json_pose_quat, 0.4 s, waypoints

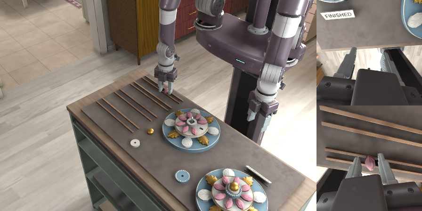R 318 -193 909, -1 0 -100, 39 -92 0, 38. L 317 284 1034, 0 0 -100, -27 -96 0, 54. Base. Camera 1132 648 1834, -51 -56 -66, -74 67 0
{"right": {"position": [0.318, -0.193, 0.909], "rotation": [0.001, -0.980, -0.197, 0.007], "gripper": 0.038}, "left": {"position": [0.317, 0.284, 1.034], "rotation": [0.000, 0.991, -0.135, 0.001], "gripper": 0.054}, "base": [0.000, 0.000, 0.000]}

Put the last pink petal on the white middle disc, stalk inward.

{"right": {"position": [0.318, -0.194, 0.905], "rotation": [0.000, -0.980, -0.197, 0.006]}, "left": {"position": [0.315, 0.285, 1.034], "rotation": [0.002, 0.991, -0.136, 0.003]}}
